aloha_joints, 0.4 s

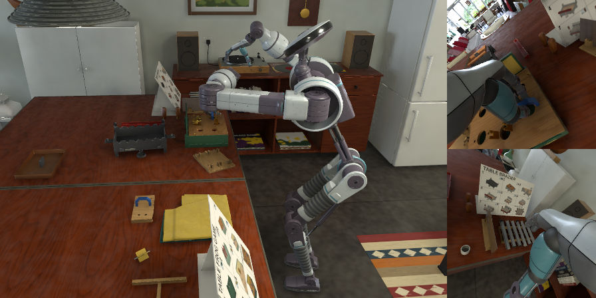R joints 14 76 50 120 69 -99 37, 528 -598 411, 0 1 -100, 91 -40 0, 119, tips 22 -30 142, 30 146 143, 6 147 144. L joints 118 -2 -94 97 54 -100 109, 640 -275 197, -1 0 -100, -98 -22 1, 12, tips 23 -37 153, 34 -70 154, 9 -69 154. Torso joints 418. Base. Camera 221 1829 1069, 14 -87 -47, -99 -17 1
[2.059, -0.032, -1.638, 1.685, 0.950, -1.738, 1.908, 0.10, 0.023, -0.037, 0.153, 0.034, -0.070, 0.154, 0.009, -0.069, 0.154, 0.241, 1.333, 0.870, 2.093, 1.204, -1.720, 0.653, 1.00, 0.022, -0.030, 0.142, 0.030, 0.146, 0.143, 0.006, 0.147, 0.144, 0.418, 0.000, 0.000, 0.000]

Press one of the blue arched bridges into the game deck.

[2.059, -0.032, -1.637, 1.684, 0.952, -1.739, 1.908, 0.23, 0.022, -0.031, 0.153, 0.034, -0.081, 0.154, 0.009, -0.081, 0.154, 0.241, 1.333, 0.870, 2.093, 1.204, -1.720, 0.653, 1.00, 0.022, -0.030, 0.142, 0.030, 0.146, 0.143, 0.006, 0.147, 0.144, 0.418, 0.000, 0.000, 0.000]
